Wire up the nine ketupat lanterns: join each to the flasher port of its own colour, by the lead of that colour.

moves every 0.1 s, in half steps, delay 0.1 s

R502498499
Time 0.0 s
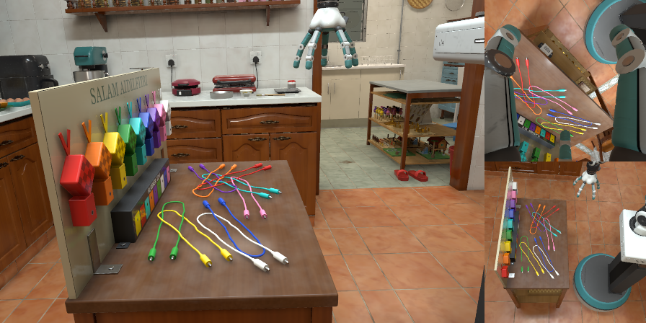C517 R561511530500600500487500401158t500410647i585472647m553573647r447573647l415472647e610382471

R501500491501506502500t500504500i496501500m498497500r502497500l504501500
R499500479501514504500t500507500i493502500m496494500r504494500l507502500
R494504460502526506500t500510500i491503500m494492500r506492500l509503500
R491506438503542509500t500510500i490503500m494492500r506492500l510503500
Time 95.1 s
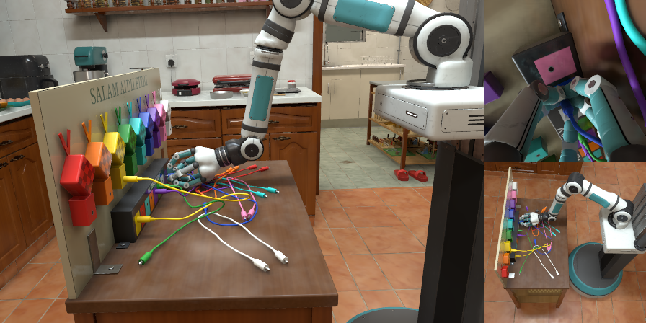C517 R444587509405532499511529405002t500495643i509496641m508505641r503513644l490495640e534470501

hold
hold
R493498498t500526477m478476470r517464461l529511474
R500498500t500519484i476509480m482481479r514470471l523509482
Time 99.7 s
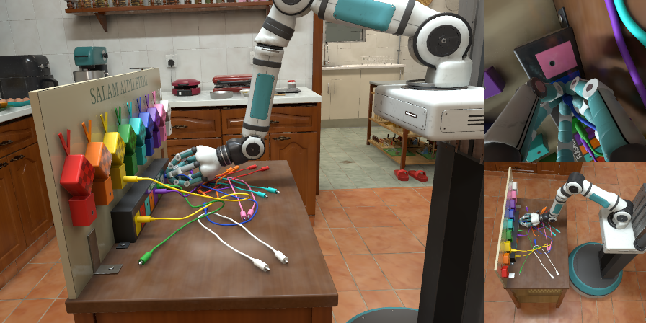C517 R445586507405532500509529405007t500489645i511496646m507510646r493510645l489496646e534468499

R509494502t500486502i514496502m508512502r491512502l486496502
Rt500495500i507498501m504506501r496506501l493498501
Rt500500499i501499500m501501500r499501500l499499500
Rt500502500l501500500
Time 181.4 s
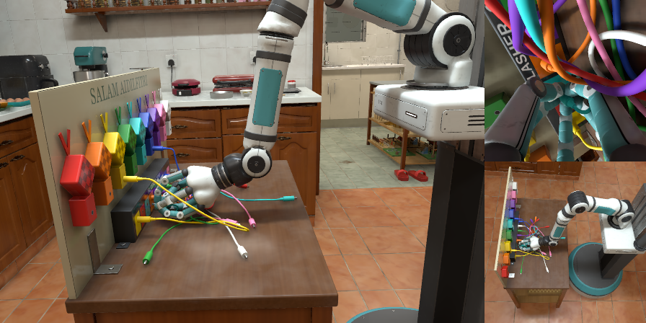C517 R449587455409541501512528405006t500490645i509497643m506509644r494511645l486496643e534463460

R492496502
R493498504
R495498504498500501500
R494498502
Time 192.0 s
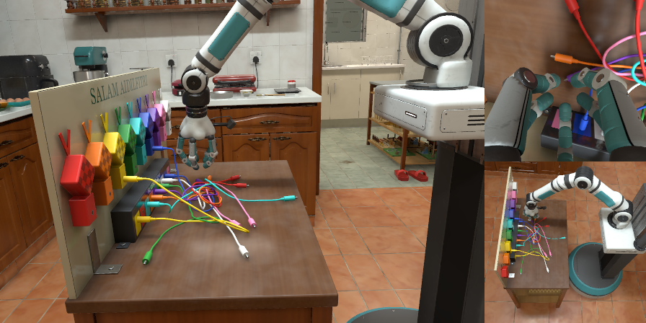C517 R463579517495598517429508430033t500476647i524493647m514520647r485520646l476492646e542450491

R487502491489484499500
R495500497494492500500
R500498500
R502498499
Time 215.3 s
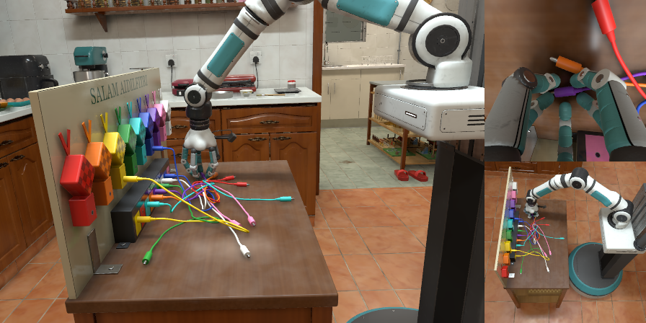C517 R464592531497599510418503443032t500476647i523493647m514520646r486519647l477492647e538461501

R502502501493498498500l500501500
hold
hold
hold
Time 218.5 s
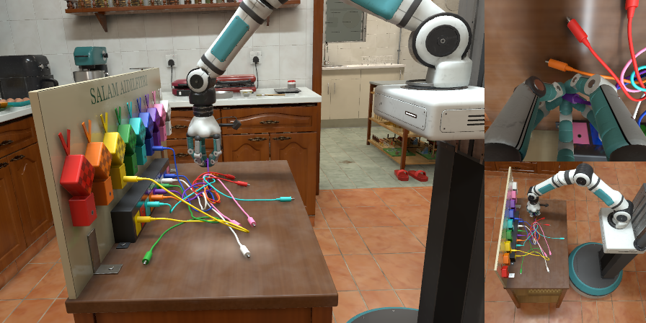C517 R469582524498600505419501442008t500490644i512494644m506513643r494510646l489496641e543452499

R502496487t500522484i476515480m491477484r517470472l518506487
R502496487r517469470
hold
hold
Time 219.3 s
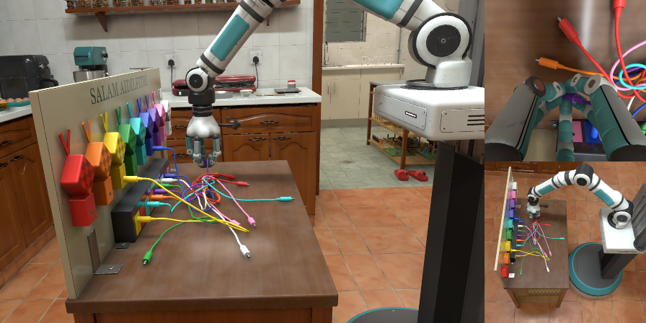C517 R469582521498600505419502442008t500489645i512494644m507513643r494509646l489496642e543451497

R502468499502496506500t500523483i477517480m492476483r517468469l517506488
R501458498507482517500
R499460498514466527500
R499464496521452535500
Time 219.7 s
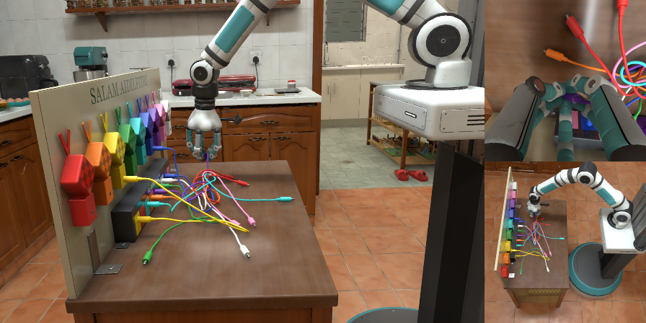C517 R468575521489599508424497435008t500489645i512494645m507513643r494509646l489496642e546446496

R496472495527442542500i477518479m493475483r517468468
R496476495530438543500t500525481i475519477m492473481r518467465l519507486
R496478493530440543500t500527478i471520472m490470476r520464460l522508482
R494478495530444545500t500530475i468520468m487468472r522462455l526509479
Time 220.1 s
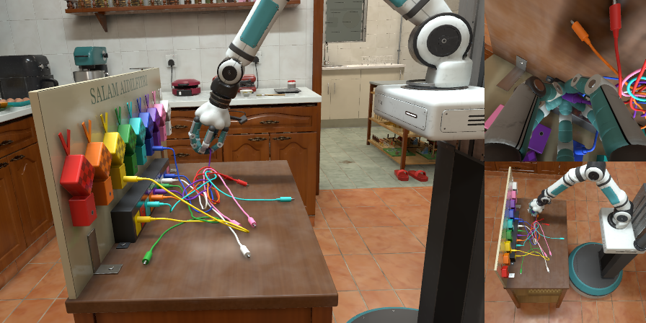C517 R466569520455588515460496408008t500489645i512494644m507513643r494509646l489496642e555435493

R493478496531446547500t500531473i466520465m486467469r523462451l527510476
R491476497531450547500i467521465
R482476495531454547500m487466470l527510477
R453482498526464544500r522462453
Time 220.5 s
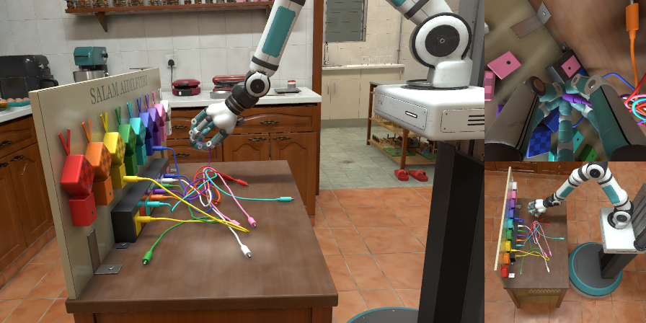C517 R463564519424564509498512401008t500490644i512494644m507513643r494509645l489497642e557434496

R427490499520472538500
R427496501514482527500
R444498502507492515500
R465498500502498508500
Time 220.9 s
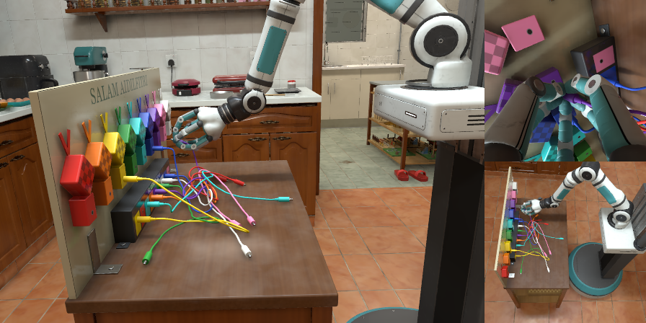C517 R449562518410543501512527404008t500490644i512494644m507513643r494509645l489497642e550443501

R481498500
R492498500501500502500i467522465r522461452l526509478
hold
hold
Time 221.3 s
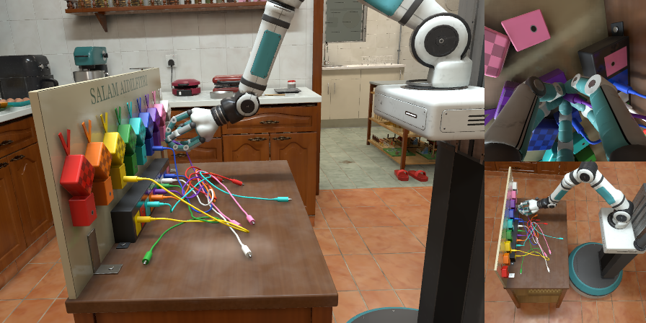C517 R444562518409541501511528405008t500490644i512494644m507513643r494509645l489497642e547446501

Rm488465470r522461451
R502500499
R498502501499502504500
R494504500499504511500
R494506500500504508500i467523465l525510479
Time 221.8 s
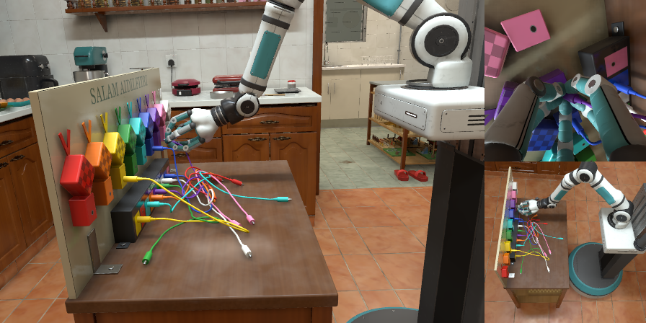C517 R444562518408540502510528405008t500490644i512494644m507513643r494509645l489497642e547447501

R494502500
R494500500501500502500
R496500501
R496498501
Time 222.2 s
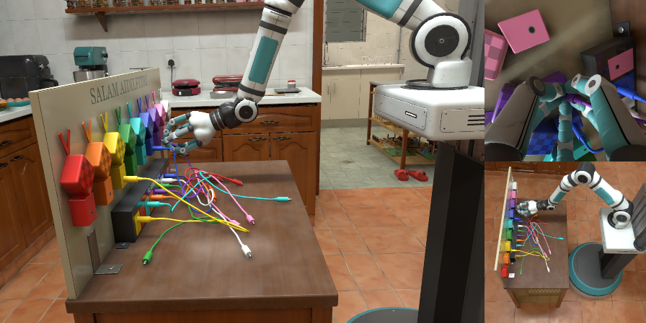C517 R442563518407536503508528404008t500490644i512494644m507513643r494509645l489497642e545450501

R496496501t500531473i467524465m489465470r522461450l525509480
hold
R498496501
hold
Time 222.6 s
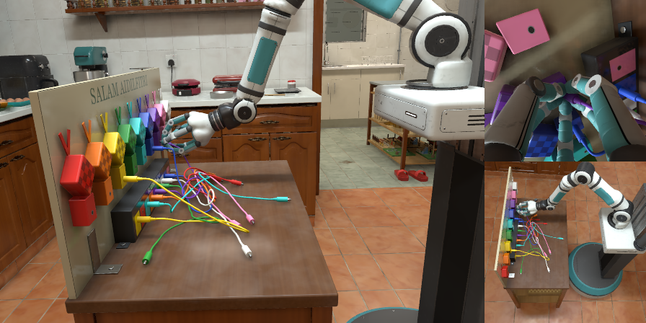C517 R441564518407536503508528404007t500490644i513495644m507513643r494509645l490497642e544450501

R498496501
Ri467524463m489464469r521460449l523509480
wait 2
R498496501501500502500
R498494501499500504500
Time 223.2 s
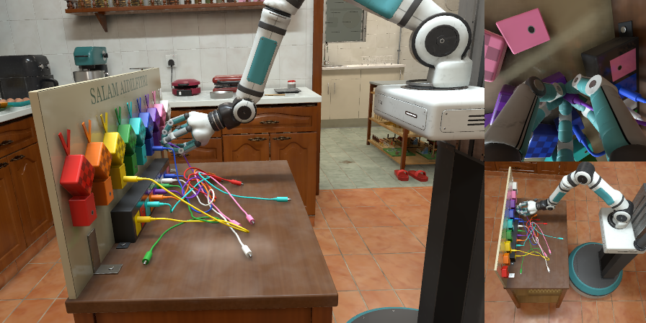C517 R441563518407536503508528404007t500490644i513495644m507513643r494509645l490497642e544450501

R496492501500500506500
R496492501500500508500
R494490502500500508500
R494488502500500508500m490464469l522510481
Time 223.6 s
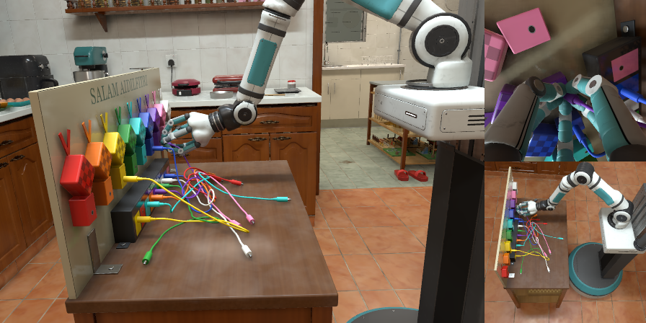C517 R441563518406533503507528404007t500490644i513496644m507513643r494509645l490497642e544451501

hold
hold
hold
hold
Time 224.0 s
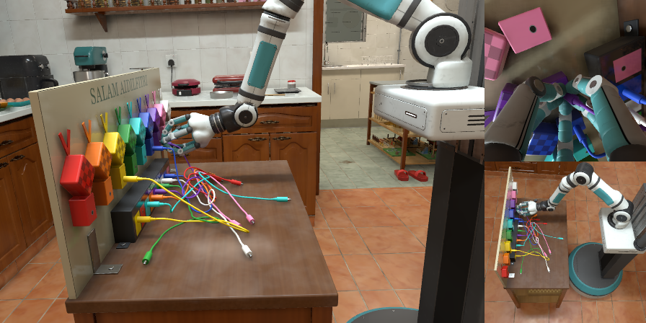C517 R441563518405531504506529404007t500490644i513496644m507513643r494509645l490497642e543452501

hold
R494488502i466522463m491464470r522461449l521510483
R492486500
R492484500
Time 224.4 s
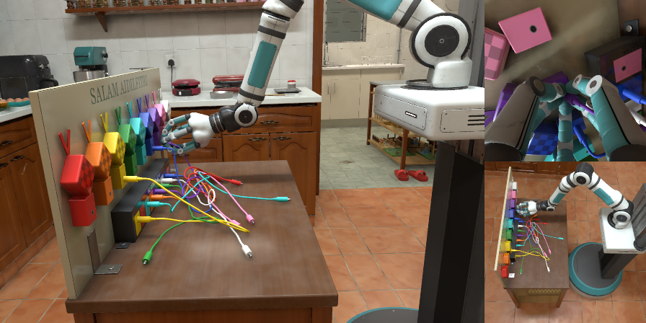C517 R441563518405531504506529404007t500490644i513496644m507512643r494509645l490497642e543452501

R490482501
R490482501
R490482501
Rr521460448l520509483
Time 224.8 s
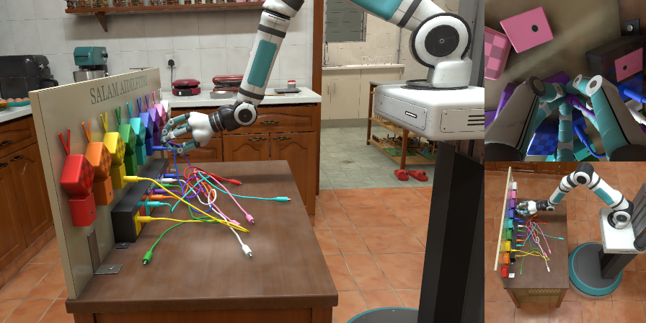C517 R441563518405532504506528404007t500490644i513496644m508512643r495509645l491498642e544452501

hold
R490484501
hold
hold
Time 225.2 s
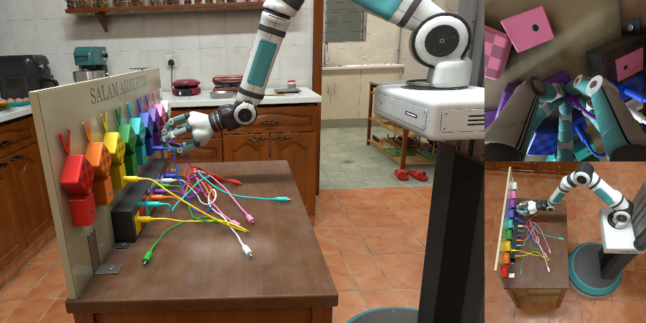C517 R441562518405532504506528404006t500491644i514497644m508512643r495508645l491498642e544451501

hold
Rt501530474i465521462l519509484
hold
R488484502
hold
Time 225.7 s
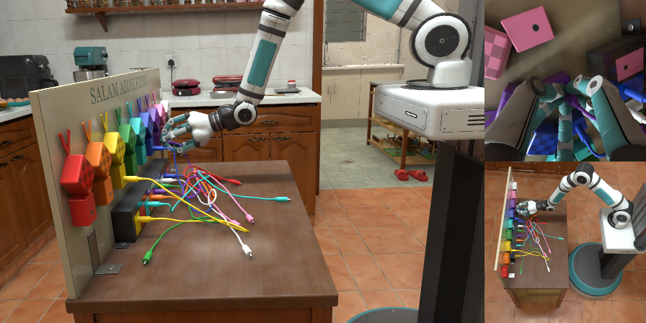C517 R441562518405532504506528404006t500490644i513497644m508512643r495508645l491498642e544451501

R486482502
R484482501
Ri465520463m489466472r521461451l530509469
Rt500528477i461506464m477472468r524467460l529509470
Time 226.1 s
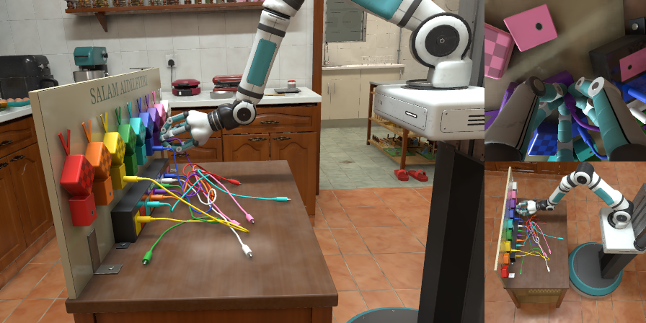C517 R440561518405531504506529404006t500490644i514502644m510510643r494507644l491497642e544451501

hold
R490488501
hold
hold
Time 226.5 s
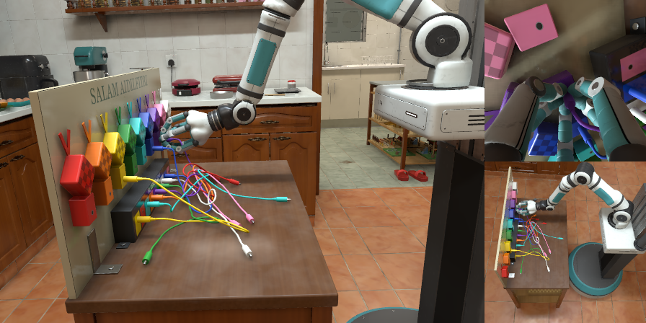C517 R440561518405531504506529404006t500490644i514501644m509510642r494508644l492497641e544451501

hold
R490488501
R490490501
R490494501
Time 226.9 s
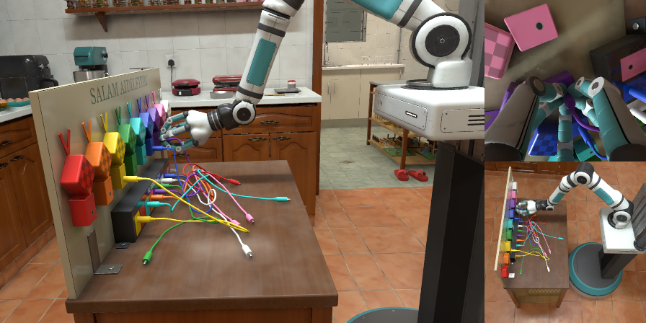C517 R440561518405531504506529404006t500490644i514501644m509510642r494508644l492497641e544451501

R490496501
R490500501
R490502501
hold
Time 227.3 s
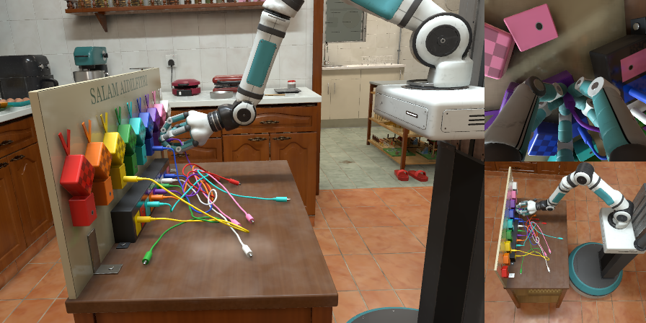C517 R440562518405530504506529404006t500490644i513501644m508510642r494508644l492497641e543452501

hold
hold
hold
hold
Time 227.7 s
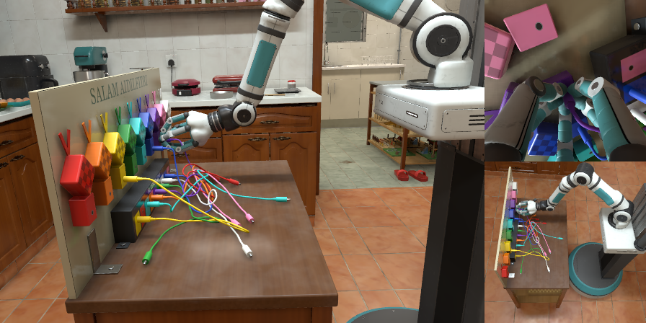C517 R440562518405530504505529404006t500490644i513501644m508510642r494508644l492497641e543452501

R496500501t500521484i471506476m484479479r519474474l522507481
R500498500t500507496i490502494m495493495r506491494l507502495
R502498499t500499500i500500501m500500501r501500500l500501500
R502498499501498502500i501500500m500501500r500501500l500500499
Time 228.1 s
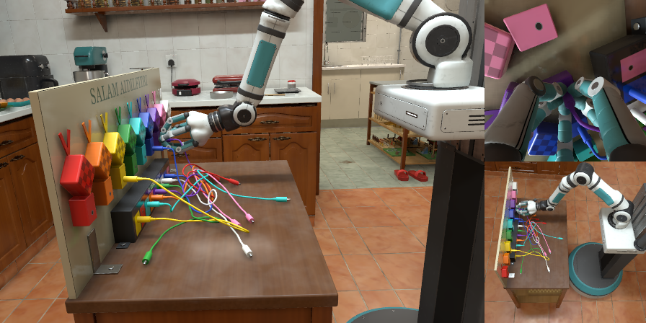C517 R440562518405530504505529404007t500489644i514501644m509510643r494508645l491497641e543452501

R506500500501498510500t500500499l500500499
R513504500501496516500t500500499i500500499m500500499r500500499l500500499
R519506500500496521500t500498500i501499499m501501499r499501499l498499500
R523506501500496521500t500497500i502499499m502502499r498502499
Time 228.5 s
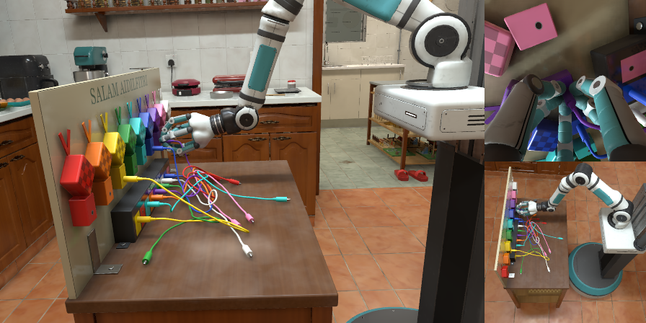C517 R441562518403524502505530405011t500487644i516500645m510513644r493510646l489496641e542455502

Ri502499499r498502499l499500500
Ri501500500m501500500l501500500
R502498499m499499500
Rt500497501i501497501m500501502r498504501l497499502
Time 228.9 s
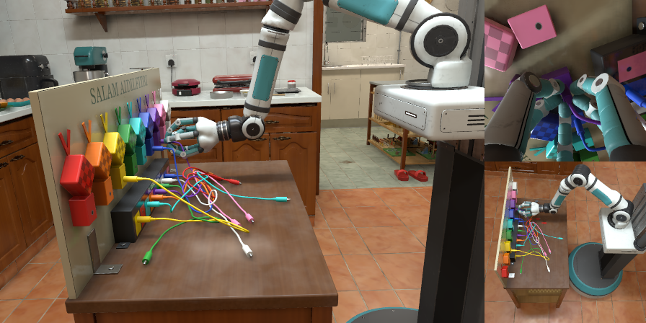C517 R443563518401515500504530405017t500484644i518499644m511514643r491512644l488496641e540459505

Rt500497502i502494502m503506503r498503502l492498505
Rt500501502i498496502m501503503r500500502l496499505
R500496500i498498502m500500503
Rt500504500i497500501m499498501r502497501l502501501
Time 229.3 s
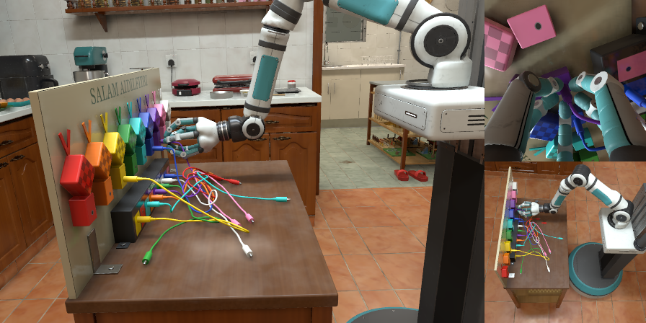C517 R444563518401515500504530405022t500482646i519495646m513518645r489515646l483494645e540459505

Rt500505500i496501500m497496500r503496500l505502500
Rt500505500i495501500m497495500r503496500l505502500
R500496500t500504500i495501500m497496500r503495500l505502500
Rt500503500i495501500m497496500r503496500l505502500
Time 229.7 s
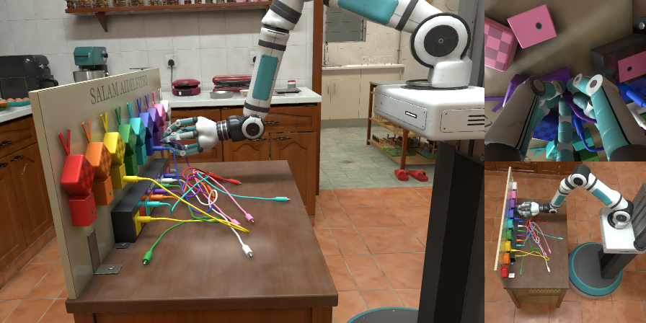C517 R443563518401515500504530405013t500488647i515495647m511514647r492511647l486496647e541458505

R498498501t500499500i499500500m499499500r500500499l506502500
R498498501i500500499r500500499l507502500
Rt500502499i497501499m498498499r502498499l508502501
Rt500515491i479507487m487483487r513482487l521506485
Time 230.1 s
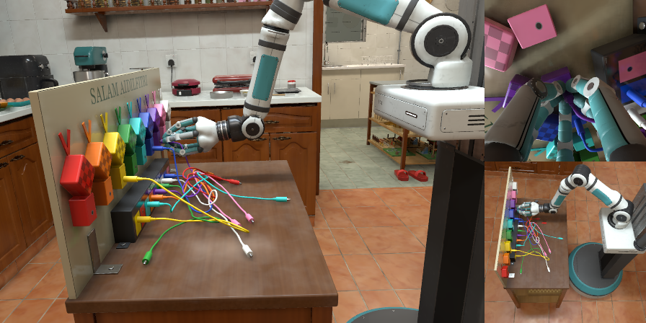C517 R443563518401515500504530405012t500488647i514495648m510513648r492511647l489497649e541459505

Rt500527481i463512470m478470470r522469470l536511464
Rt500534471i455515453m473463454r527462453l544514444
R496498501t500529478i461513463m476467465r524467463l540512458
R492498500t500524483i466512471m480472473r520472471l533511469
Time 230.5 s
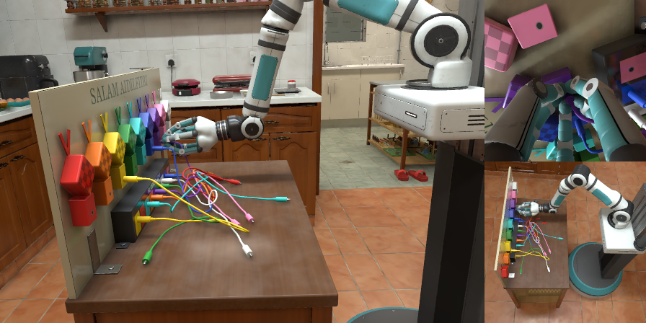C517 R443562518401515500504530405006t500491645i512496647m508511646r494508646l492498647e540459505

R485498500t500525482i464512469m478470471r522470469l535511467
R481498500t500528478i461513463m476467465r523467463l538512461
R477498499t500530475i458514458m475465460r525465458l541512455
R473498500t500532473i457515455m474464457r526464455l542513452
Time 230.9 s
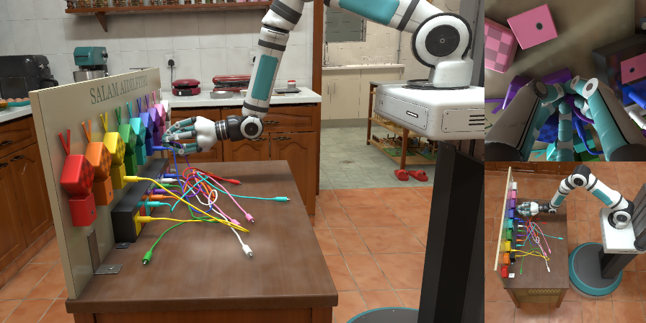C517 R442562518401515501504530405006t500491645i512495647m508512646r494509646l492498647e540459504

R473498500
Rl542513453
hold
hold
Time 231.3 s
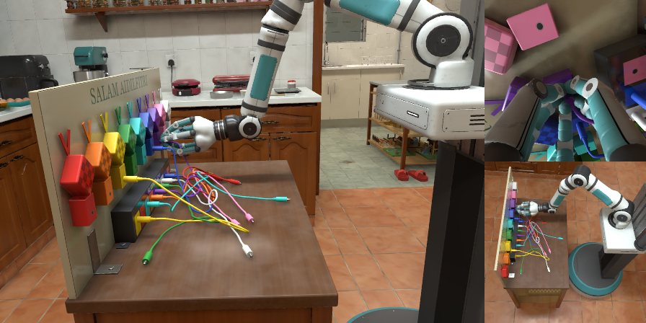C517 R441562518401515501504530405006t500491645i511495646m508511646r494508646l492498647e540459504

R489500499t500531474i458515456m474465458r525464456l541512454
R500498500t500521483i467512470m480472472r519473471l531509469
R506498500t500501495i490504490m493491491r505493491l507502490
R508496500t500486501i509498499m505506500r493509500l487496499
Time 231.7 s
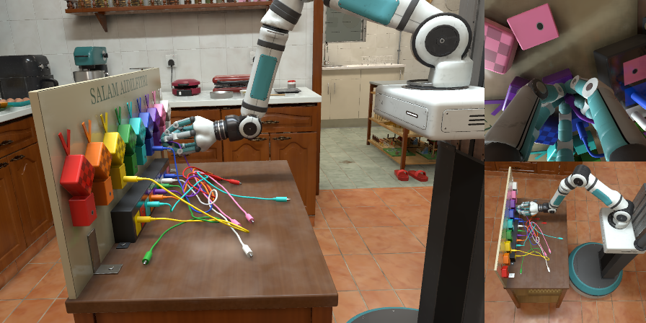C517 R441562518401515500504530405006t500491645i511495647m508511646r494508646l492498647e540459504

R508496500t500484502i512497500m507509501r491512501l485495500
Rt500484503i513498501m507511502r491514502l483494502
R506496500t500494502i508498502m504507502r495508502l491497502
Ri503500501m501502500r499502501l497499501
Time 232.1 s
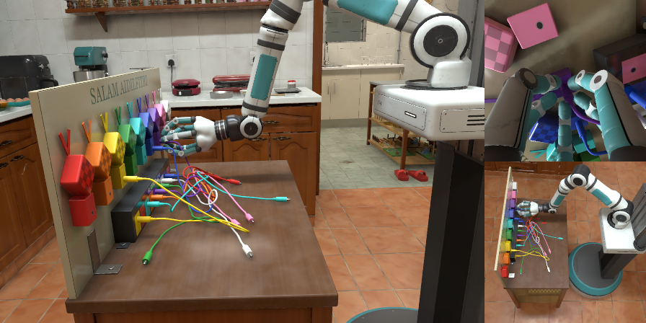C517 R442562518401515500504530405030t500475646i521493646m514518646r487518646l479493645e540458504

Rt500502500i499500501l501500501
R504498501
R508496500m500499500
R519492500498502499500
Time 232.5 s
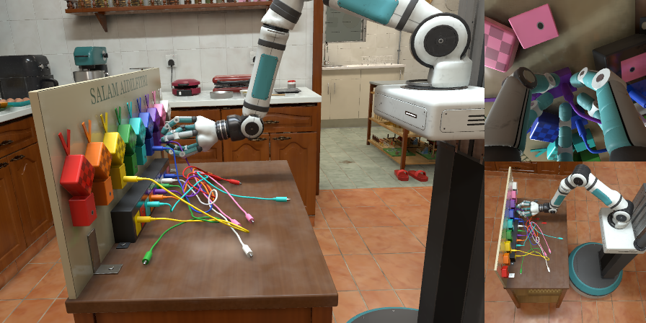C517 R443562518401515500504530405034t500475647i523492647m515520646r486520647l476492647e541458505

R532490501496502495500
R552488499491506490500
R577482498480510483500
R583482498463518474500
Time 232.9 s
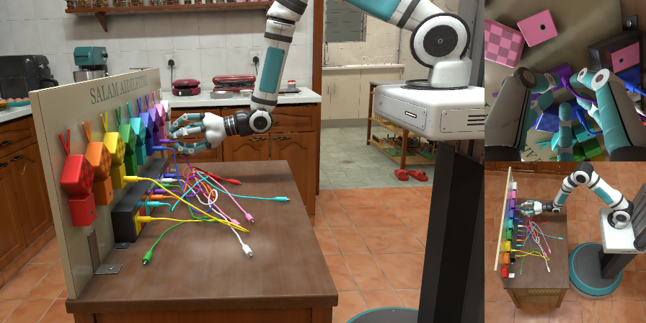C517 R451560518402521503502524403033t500475647i523492647m515520646r486520647l476492647e544453504

R572490497444528467500
R553500496431536465500
R539506497429542465500
R530506497430548469500
